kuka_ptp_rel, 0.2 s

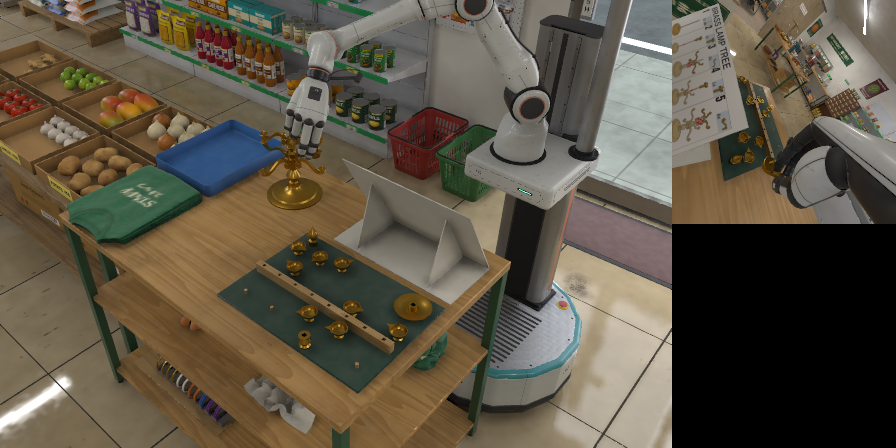R joints 46 27 87 30 68 -134, 612 -369 1093, 22 -17 -96, 77 64 6, 2, tips 21 55 176, 33 79 178, 9 79 178, -15 61 79, -31 59 73. Torso joints 585. Base. Camera 1700 793 2041, -57 -55 -61, -69 73 -1

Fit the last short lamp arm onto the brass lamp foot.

PTP_REL {A1 5.30, A2 1.59, A3 -3.88, A4 -4.54, A5 9.13, A6 -7.91}
GRIP(0.1)
